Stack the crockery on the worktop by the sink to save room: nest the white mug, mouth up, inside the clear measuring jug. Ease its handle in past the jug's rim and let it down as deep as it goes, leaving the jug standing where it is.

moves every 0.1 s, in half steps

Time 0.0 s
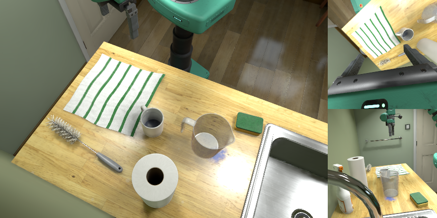C563 R474609367500600499571499429110e495536424

R500498502
R502500500500498500500
R502504496498494500500
R503514488496486500500
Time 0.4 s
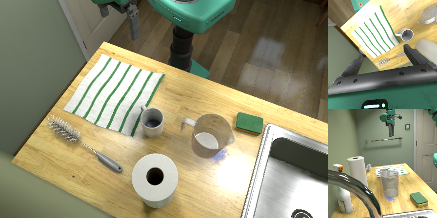C563 R474610366500600498573499432110e495536423

R504524480494478499491
R505532471490472499500
R505538467488468499491
R507540465488464499500
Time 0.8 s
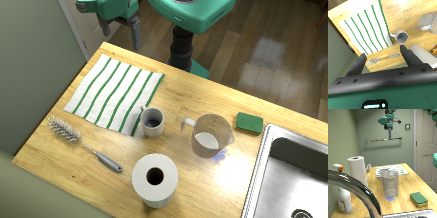C563 R475618359502600492587494450092e493540421

R509544463490462499489
R507544463488464501500
R507546463488464501489
R506546461488464499500
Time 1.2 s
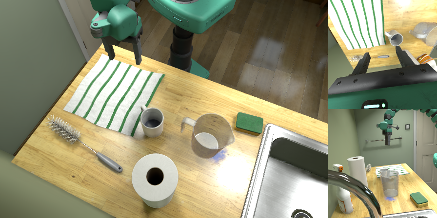C563 R477628351505599485597491477070e490546417

R504546461488464499488
R507544463488464499500
R509542463488464499491
R507542463488464499500
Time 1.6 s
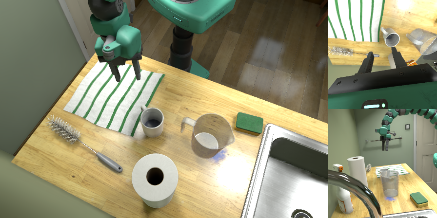C563 R478639343511597480599490505049e487554412

R507542463488464499492
R507542465488464499500
R509544467488464501497
R509542471488464501500
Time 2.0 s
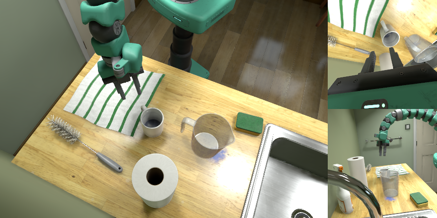C563 R480649335518595475594491533038e484563406

R512538473488464499500
R512538473490464499500
R510540475490464499500
R512538477488464499500
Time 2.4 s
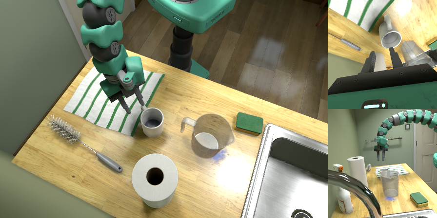C563 R482658329526593474581494559038e483572400

R514536481488464499500
R515532485490468501500
R511526487490472501500
R509518491492478499500
